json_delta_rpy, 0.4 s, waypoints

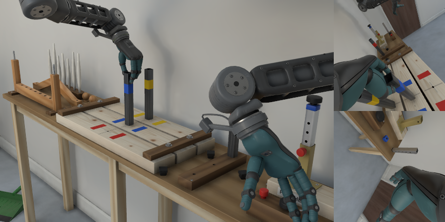R -233 -246 197, -76 -11 -64, 45 -79 -41, 96, tips 15 -12 123, 21 106 124, 4 106 125, -13 107 122. L 464 275 218, -1 0 -100, 44 90 0, 10, tips 16 -33 123, 25 -67 126, 5 -49 122, -10 -43 56. Base. Camera -816 -217 565, 91 25 -33, 27 -96 1

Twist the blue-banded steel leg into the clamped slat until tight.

{"right": {"position": {"x": -1.4, "y": -0.1, "z": 0.2}, "rotation": {"roll": -0.2, "pitch": 0.4, "yaw": -0.5}, "thumb": {"thumb_x": 0.0, "thumb_y": 0.1, "thumb_z": 0.0}, "index": {"index_x": 0.0, "index_y": -0.1, "index_z": 0.0}}, "left": {"position": {"x": -2.3, "y": 3.6, "z": -1.8}, "rotation": {"roll": 0.5, "pitch": -0.1, "yaw": 45.0}, "grip": 0.34, "thumb": {"thumb_x": 0.2, "thumb_y": 13.6, "thumb_z": 0.4}, "index": {"index_x": -1.5, "index_y": -12.2, "index_z": -0.4}, "middle": {"middle_x": 0.0, "middle_y": -20.8, "middle_z": 1.6}, "ring": {"ring_x": 0.0, "ring_y": 2.1, "ring_z": 3.6}}, "base": {"forward": 0.1, "left": -0.1, "turn_left": 0.0}}
